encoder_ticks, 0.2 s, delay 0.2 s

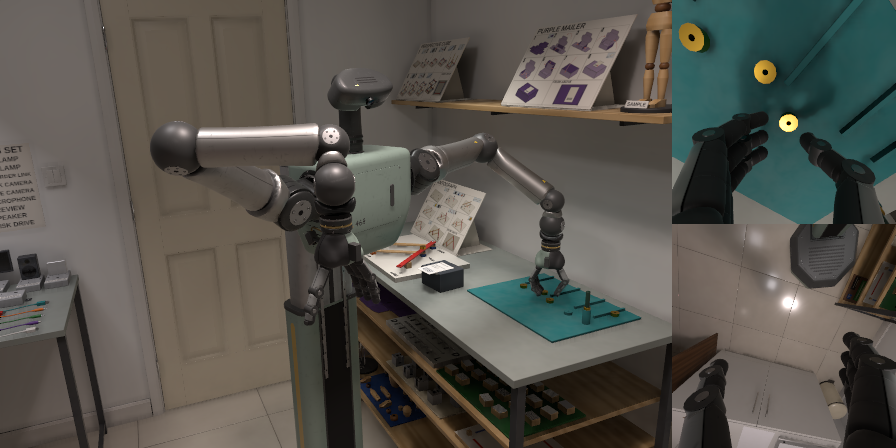R joints 163 60 -142 130 -84 33 55, 379 -346 374, 0 -1 -100, 0 100 -1, 126, tips 0 -75 145, 23 74 147, 0 74 147, -23 74 147. L joints 37 99 -74 91 -53 7 -79, 281 661 55, 0 0 -100, 96 27 0, 35, tips 0 27 145, 23 -26 146, 0 -26 146, -23 -26 146. Torso joints 791. Base. Camera 1104 -965 800, -73 63 -27, 66 75 -5
3902,2734,432,3522,1088,2420,2677,126,0,-75,145,23,74,147,0,74,147,-23,74,147,2465,3176,1204,3085,1449,2123,1151,35,0,27,145,23,-26,146,0,-26,146,-23,-26,146,791,0,0,2048

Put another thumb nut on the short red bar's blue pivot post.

3902,2733,432,3522,1088,2420,2677,126,0,-75,145,23,74,147,0,74,147,-23,74,147,2454,3148,1197,3045,1465,2126,1136,36,0,27,145,23,-27,146,0,-25,146,-23,-26,146,791,0,0,2048
